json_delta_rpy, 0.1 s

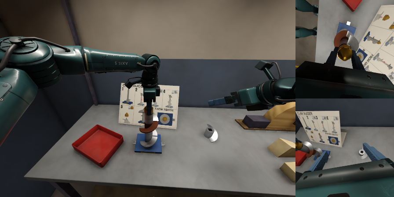R 477 -286 1203, 73 26 -64, 33 -94 0, 110. L 498 18 1134, 0 1 -100, 100 7 0, 41. Base. Camera 120 5 1411, 87 4 -50, 5 -100 0

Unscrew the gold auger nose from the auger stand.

{"left": {"position": {"x": 0.1, "y": 0.0, "z": -0.5}, "rotation": {"roll": 0.1, "pitch": 0.0, "yaw": -0.9}, "grip": 0.48}}
